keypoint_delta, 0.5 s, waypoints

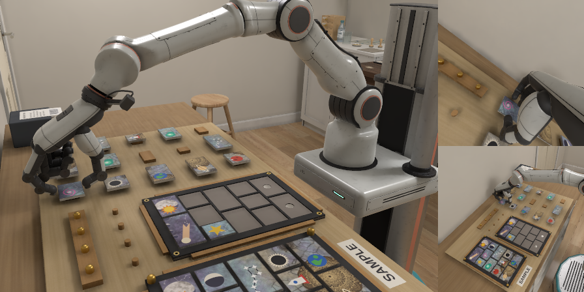R -315 414 741, 0 100 0, -91 0 -42, 29, tips 23 31 156, 23 102 158, 9 62 106, -14 57 94, -30 55 85. Base. Camera 442, 0 39 92, 100 0 0

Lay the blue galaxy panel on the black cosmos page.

R502502501490501495503500501t501505499i501495499m500500500r500500500l500500500 B499499500
